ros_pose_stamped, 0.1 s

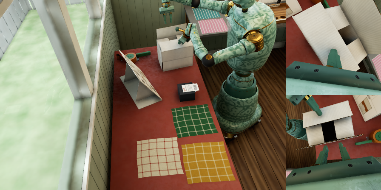R 594 -244 321, -5 38 -93, 99 16 1, 35. L 524 -77 225, 36 -48 -80, -57 -79 21, 0. Base. Camera 744 1640 1353, 6 -72 -70, -99 3 -11
right_pose: {position: {x: 0.5941, y: -0.2442, z: 0.3213}, orientation: {x: -0.636, y: -0.747, z: -0.129, w: 0.144}}
right_gripper: {position: 0.0350}
left_pose: {position: {x: 0.5243, y: -0.0771, z: 0.2254}, orientation: {x: 0.912, y: -0.263, z: 0.250, w: 0.189}}
left_gripper: {position: 0.0000}
base: {forward: 0.0000, left: 0.0000, turn_left: 0.000}

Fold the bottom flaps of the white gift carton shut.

right_pose: {position: {x: 0.5947, y: -0.2443, z: 0.3160}, orientation: {x: -0.636, y: -0.746, z: -0.131, w: 0.148}}
right_gripper: {position: 0.0335}
left_pose: {position: {x: 0.5251, y: -0.0782, z: 0.2193}, orientation: {x: 0.913, y: -0.263, z: 0.248, w: 0.189}}
base: {forward: 0.0000, left: 0.0001, turn_left: 0.000}
